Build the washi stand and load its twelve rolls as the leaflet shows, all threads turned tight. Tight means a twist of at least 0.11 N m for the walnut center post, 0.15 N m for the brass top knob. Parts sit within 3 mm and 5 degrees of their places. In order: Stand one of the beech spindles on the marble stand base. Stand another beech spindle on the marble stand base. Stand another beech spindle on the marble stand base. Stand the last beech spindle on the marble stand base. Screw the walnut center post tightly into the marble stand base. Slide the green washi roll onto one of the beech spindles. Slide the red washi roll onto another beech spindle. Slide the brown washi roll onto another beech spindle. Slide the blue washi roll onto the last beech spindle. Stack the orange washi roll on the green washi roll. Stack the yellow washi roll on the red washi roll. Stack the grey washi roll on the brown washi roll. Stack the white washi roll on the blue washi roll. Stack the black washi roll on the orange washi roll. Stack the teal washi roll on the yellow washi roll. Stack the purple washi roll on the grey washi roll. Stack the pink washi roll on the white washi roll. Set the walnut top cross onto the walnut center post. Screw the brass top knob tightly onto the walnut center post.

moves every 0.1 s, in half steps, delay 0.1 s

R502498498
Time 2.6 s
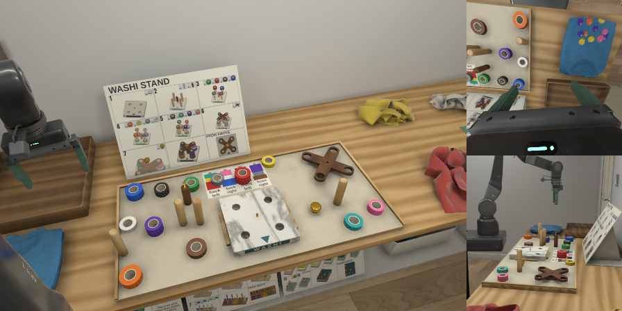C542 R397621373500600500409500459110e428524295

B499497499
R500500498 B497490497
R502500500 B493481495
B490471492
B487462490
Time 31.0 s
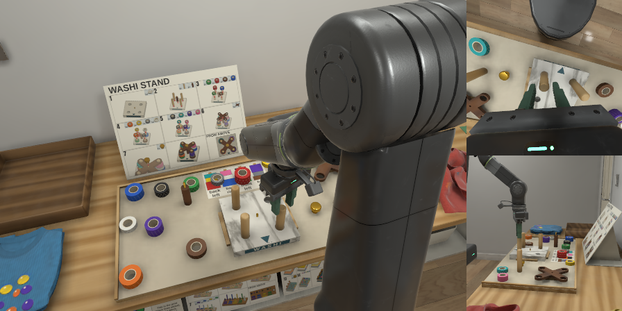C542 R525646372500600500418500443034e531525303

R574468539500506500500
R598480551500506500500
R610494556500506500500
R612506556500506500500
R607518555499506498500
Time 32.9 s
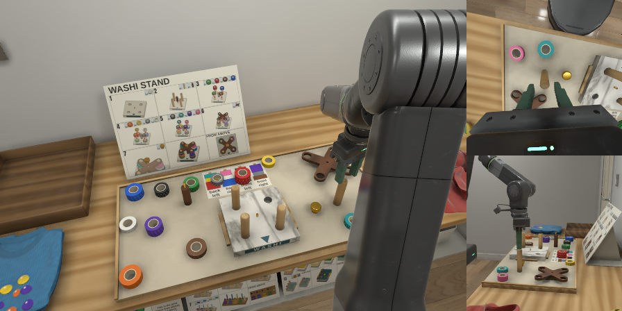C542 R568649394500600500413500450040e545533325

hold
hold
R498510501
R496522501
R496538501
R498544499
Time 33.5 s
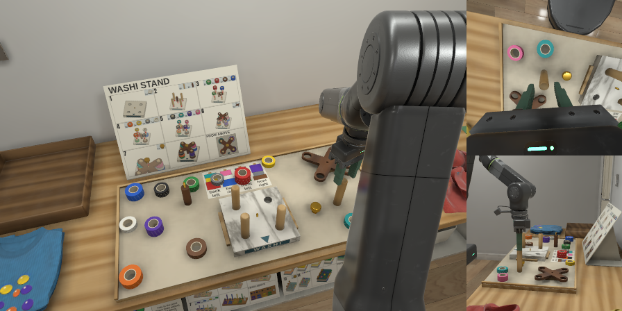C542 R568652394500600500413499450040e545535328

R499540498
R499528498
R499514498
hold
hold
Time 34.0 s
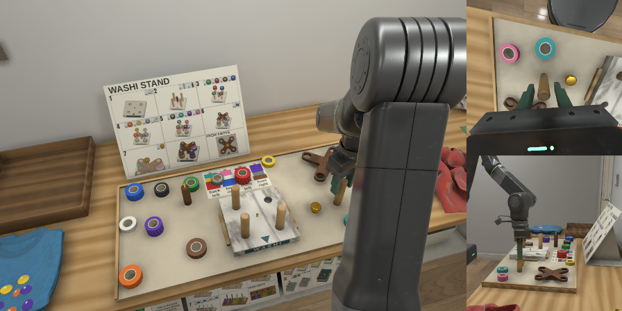C542 R567661394500600500413499450040e545537332

R499498498500502500475
hold
hold
hold
hold
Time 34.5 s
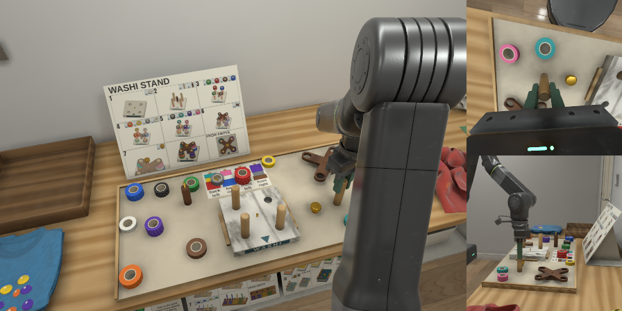C542 R567661394499600500413499451022e545537332

hold
hold
R499498498502500499490
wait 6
R495484497
R489470497
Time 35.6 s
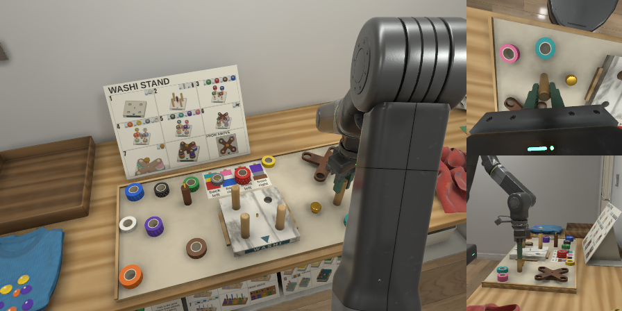C542 R567660394500600500413500451021e545537331

R468456498
R442450499
R413454498
R394466496
R385482495498498501500
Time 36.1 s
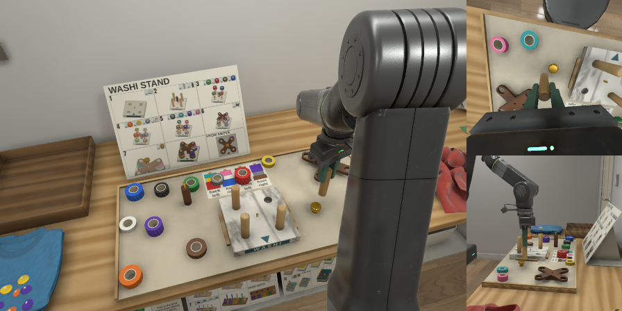C542 R549649394500600500413500451021e537532323

R385492497
R390500497
R398506497
R420512496
R446514498
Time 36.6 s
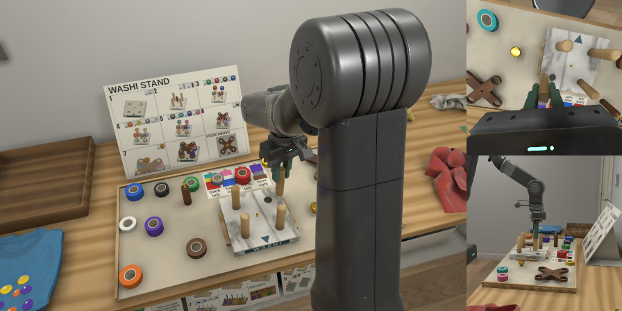C542 R521649394500600500413500450021e526533322

R475510498
R493504498
hold
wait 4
R502500499
hold
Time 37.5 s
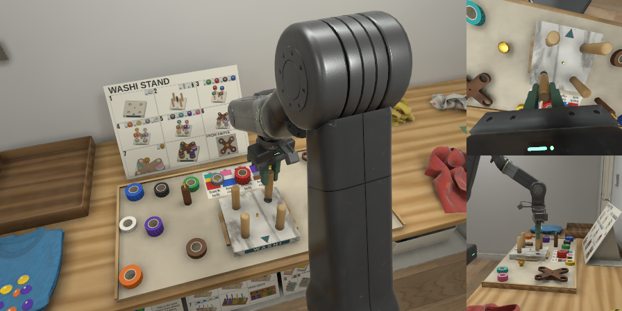C542 R518651394500600500413500450021e524533323

R501498498
hold
hold
R501510498
R501522498
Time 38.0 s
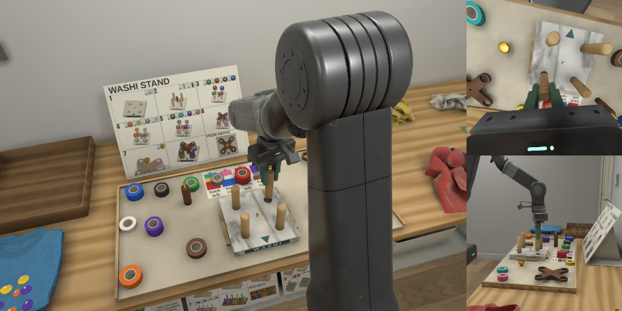C542 R518651394500600500413500450021e524534323

R501526498502502499500
R499526498
R499524498500500500500
R501524498
R501514496
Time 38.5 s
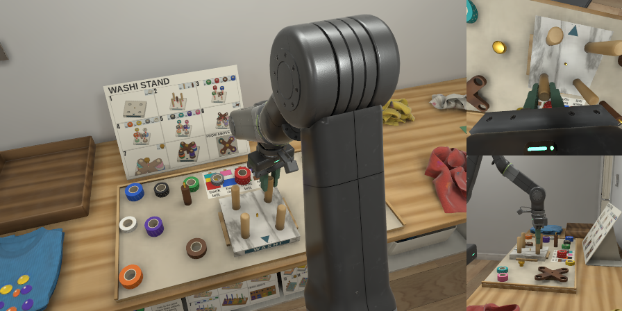C542 R518658394500600500413500451021e523536327

hold
hold
R501500496498500499513
R501498496
R501486496
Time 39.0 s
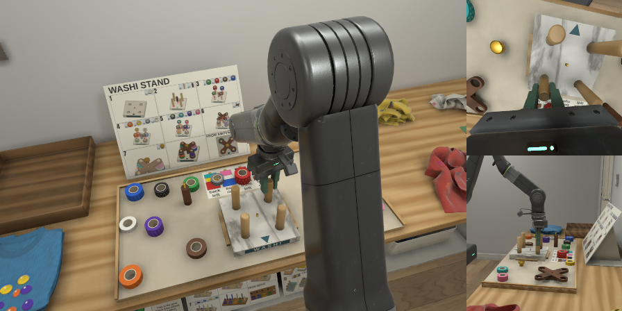C542 R518659394500600500413500451021e522536327

R501466496
R501442496
R498428499500498500500
R482438501500490500500
R459458502500478500506
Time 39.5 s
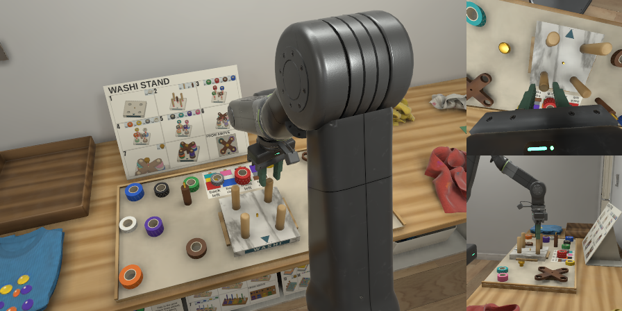C542 R518647394500600500414500449034e524532320

R435476502500458500500
R418486503500440500500
R410494503500430500500
R408500503500428500500
R408504503500428500500
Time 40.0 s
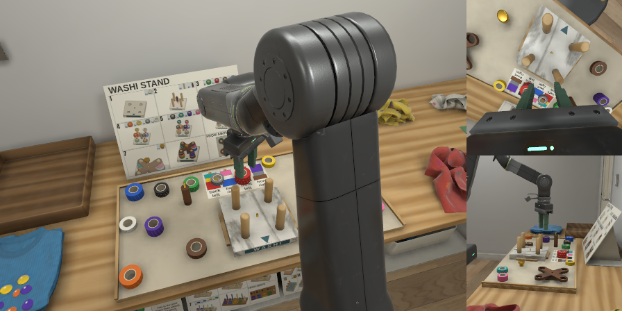C542 R497642395501600500448500414040e516534320

R410508503501428502500
R410512505499428502500
R410516505500428500500
R412524502500432500500
R418528501501438502500
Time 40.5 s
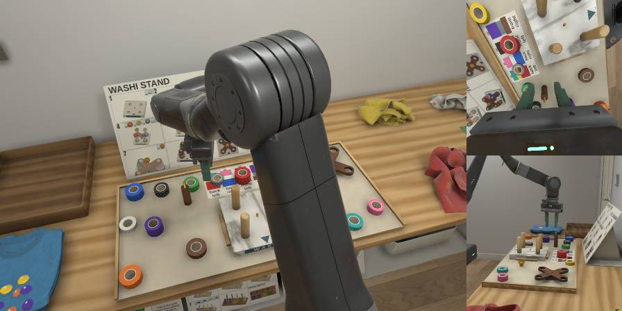C542 R472646397501600500514500401040e502540324

R438532501501456502500
R459530502501476502500
R482520501501490502500
hold
hold
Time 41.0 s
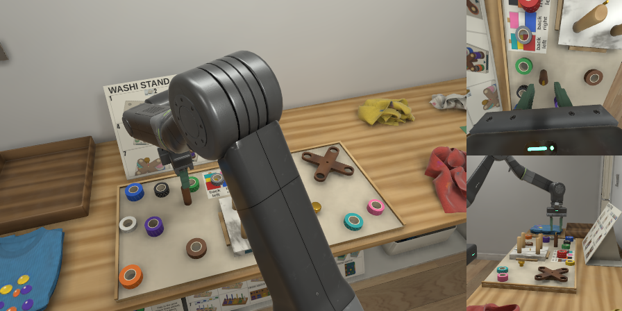C542 R460653397500600500542500409040e496545327

R502498499500500500500
hold
hold
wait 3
R504498499
hold
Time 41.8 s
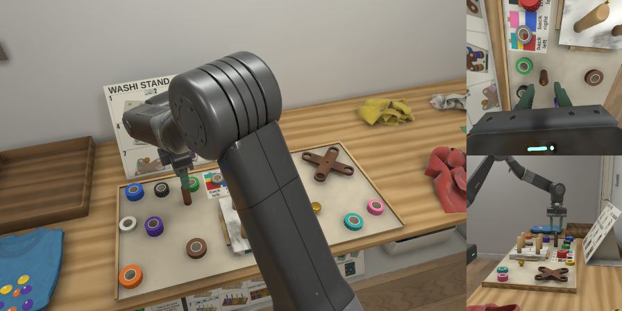C542 R460653397500600500542500409040e496545327

hold
hold
R502512499
R502528499
R502546499
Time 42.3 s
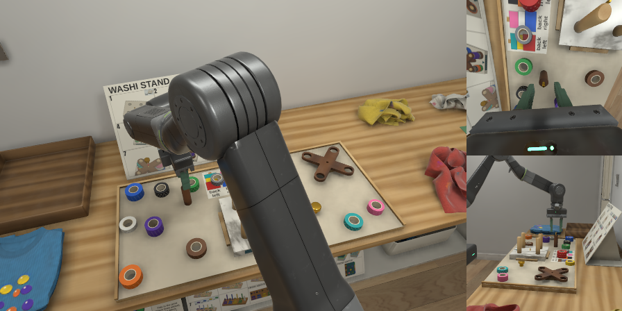C542 R460656397500600500542500409040e495547328

R502558499
R502550499
R502532499
R501512498
hold
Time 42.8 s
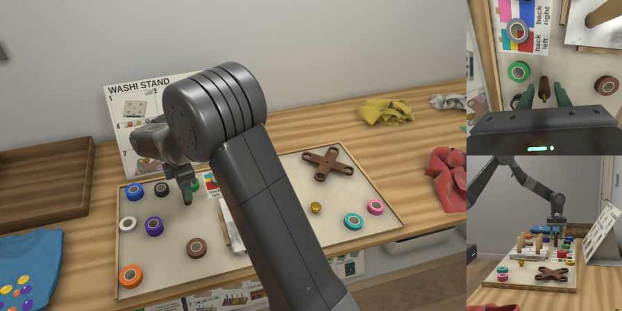C542 R460667398500600500542500409040e492551332

hold
R502498499501500502473
hold
R504498499500500500500
hold
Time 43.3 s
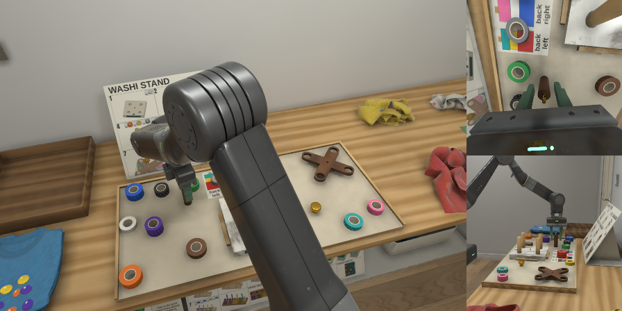C542 R460667398500600500542500409036e492551332

hold
R501500498
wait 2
R504488493500498500500
R511474485500494500500
R524460467500482500500
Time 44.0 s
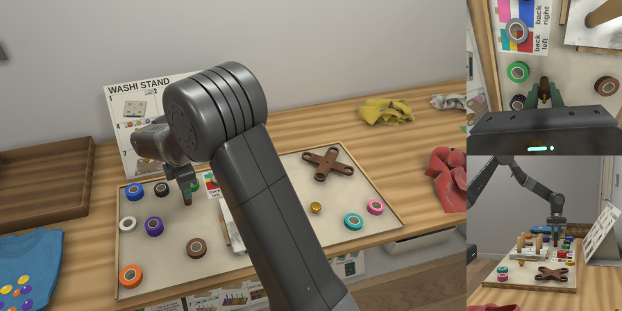C542 R460665397500600500543500410022e494549330

R539452451500468500500
R551450443500452500500
R562452445500442500500
R570458451500438500500
R576462458500436500500
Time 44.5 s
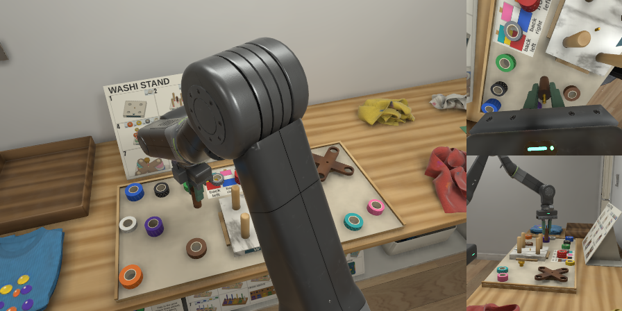C542 R473653384500600500575500433022e506535317

R578464467498434501500
R583468477499434498500
R587474486499434498500
R587478494500436500500
R584486505500442500500
